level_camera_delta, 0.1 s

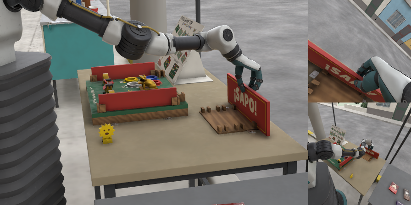R 313 483 1586, 0 100 0, 98 0 19, 10, tips 15 32 125, 21 56 126, 4 58 126, -12 58 121, -27 54 110. Base. Camera 600, -1 31 95, 100 4 0

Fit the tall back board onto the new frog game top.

R500500500500500500490t502519494i500495497m500495498r500499500l500499500 B500500500
